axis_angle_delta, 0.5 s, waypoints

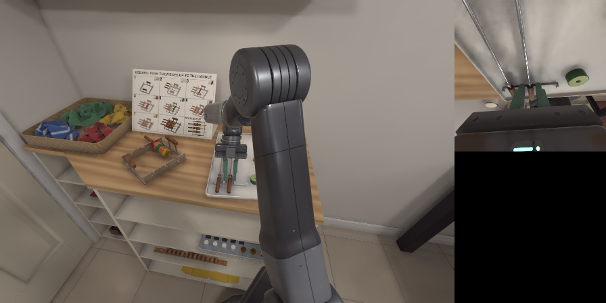R 287 365 149, -41 -29 -87, 57 -82 0, 22. Base. Head 40 39. Camera -103 57 673, 60 49 -63, 64 -77 0

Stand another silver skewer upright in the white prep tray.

position: 0.0 0.0 -0.4; rotation: 0.66 -0.73 -0.17 0.2; gripper: 0.0
base: 0.0 0.0 0.0
head: -0.1 0.0
